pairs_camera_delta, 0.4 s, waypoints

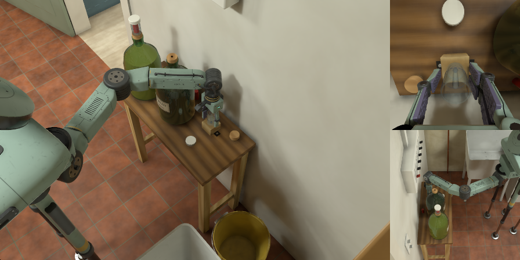R 72 -50 1614, 1 58 82, -59 -66 47, 56. Base. Camera 1365, -1 -58 -82

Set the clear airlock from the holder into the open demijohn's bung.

position x=+0 y=+0 z=+0 rotation rx=+0.2 ry=+0.3 rz=-0.3 grip=-50 | base forward=+0 left=+0 turn_left=+0.0
